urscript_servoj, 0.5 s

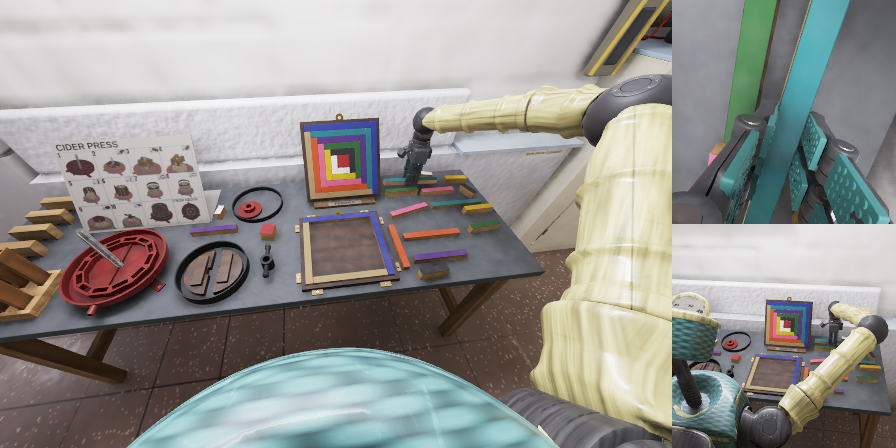R joints 113 41 42 75 -63 -65 -66, 882 -417 765, 0 0 -100, 100 -6 0, 21. Torso joints 499. Base. Camera 130 -11 1347, 68 -9 -73, -13 -99 0
servoj([1.9771, 0.7151, 0.7310, 1.3164, -1.0914, -1.1399, -1.1477])
rq_move(207)
set_torso([0.499])
set_base([0.000, 0.000, 0.0000])

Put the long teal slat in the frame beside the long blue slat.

servoj([2.1093, 0.7813, 0.6570, 1.4854, -1.1147, -1.1385, -0.7314])
rq_move(225)
set_base([0.000, 0.000, 0.0011])
